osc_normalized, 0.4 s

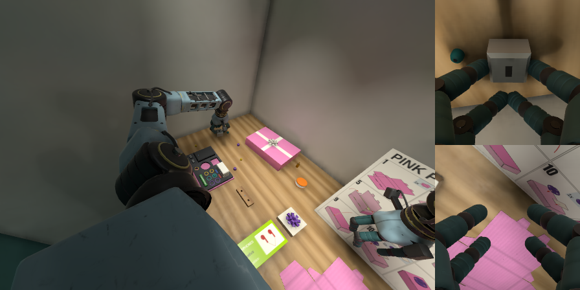R 478 -55 116, 0 0 -100, 64 -76 0, 36, tips 19 -26 131, 19 26 131, -19 26 131, -19 -26 131. L 423 620 33, 8 28 -96, -96 27 0, 32, tips 19 25 131, 19 -23 131, -19 -6 131, -19 7 131. Base. Head 60 46. Camera 94 72 564, 35 60 -72, 86 -51 0

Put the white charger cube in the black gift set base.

[0.000, 0.000, 0.000, 0.000, 0.000, 0.000, 0.36, 0.000, 0.000, 0.000, 0.000, 0.000, 0.000, 0.000, 0.000, 0.000, 0.000, 0.000, 0.000, -0.149, -0.203, 0.235, -0.001, 0.003, 0.089, 0.72, 0.000, -0.027, -0.012, 0.000, 0.047, -0.019, 0.000, 0.044, -0.031, 0.000, -0.046, -0.025, 0.000, 0.000, 0.000, 0.000, 0.000]
